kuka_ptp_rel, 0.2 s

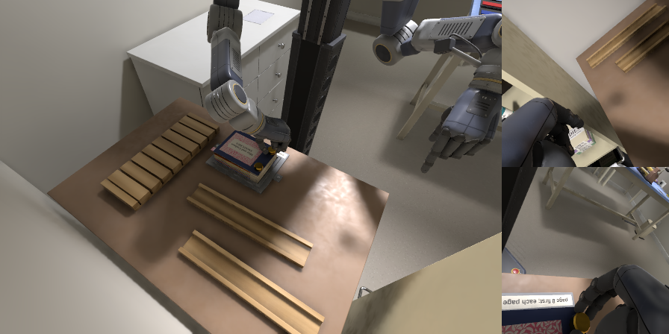R joints -32 44 -18 40 50 -95 -109, 352 144 70, -3 2 -100, -87 49 4, 18, tips 16 31 124, 23 64 125, 6 64 125, -10 40 61, -21 40 56. L joints -30 -29 97 114 58 -88 -42, 230 471 190, 0 -1 -100, -99 -11 0, 63, tips 15 7 124, 15 -99 126, 6 -44 74, -10 -40 66, -21 -39 59. Torso joints 753. Base. Camera 742 383 571, -48 -38 -79, -64 77 1

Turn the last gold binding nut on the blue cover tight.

R: PTP_REL {A1 -0.19, A2 0.18, A3 0.02, A4 -0.19, A5 0.05, A6 0.07, A7 0.11}
R: GRIP(2.9)
R: SET_ring({ring_x 0.1, ring_y 0.0, ring_z -1.4})
R: SET_little({little_x -0.3, little_y 0.1, little_z -1.1})
L: PTP_REL {A1 -0.12, A2 -0.03, A3 0.06, A4 -0.09, A5 0.00, A6 0.04, A7 0.02}
L: GRIP(62.9)
